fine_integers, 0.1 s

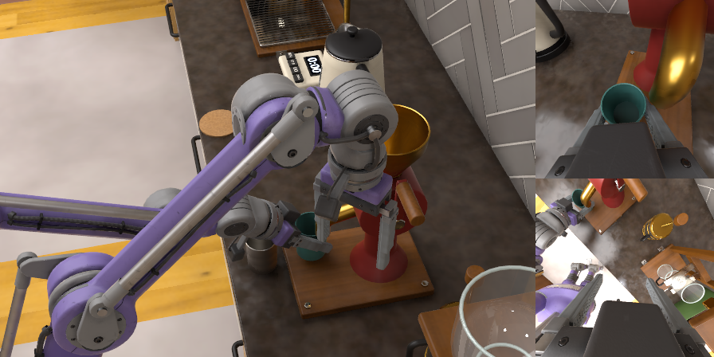R 356 -446 378, 1 0 -100, -1 -100 0, 80. L 575 -257 66, 64 -30 -71, -43 -90 -1, 56. Camera -265 -761 1204, 57 41 -71, 55 -83 -4
35625,-44633,37849,31402,-96,123,8000,57513,-25678,6649,26938,-6071,11166,5644

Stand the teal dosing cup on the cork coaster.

36362,-42712,36148,31243,-640,862,8000,58956,-23081,6749,26922,-6050,11151,4694
